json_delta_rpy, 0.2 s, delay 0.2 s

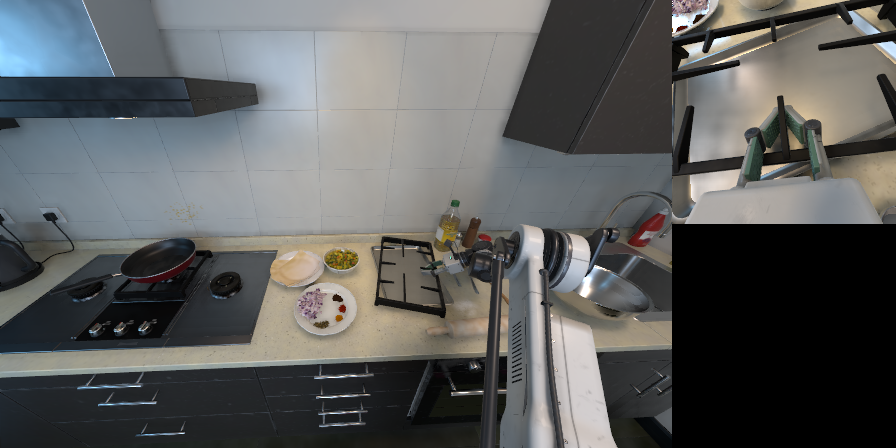R 804 -225 30, 22 79 -58, 96 -27 0, 0. Base. Camera 72 196 726, 86 -3 -51, -4 -100 0

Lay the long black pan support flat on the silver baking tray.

{"arm": {"position": {"x": 0.0, "y": 1.6, "z": -3.3}, "rotation": {"roll": -2.5, "pitch": 0.6, "yaw": 0.0}, "grip": 0.32}}
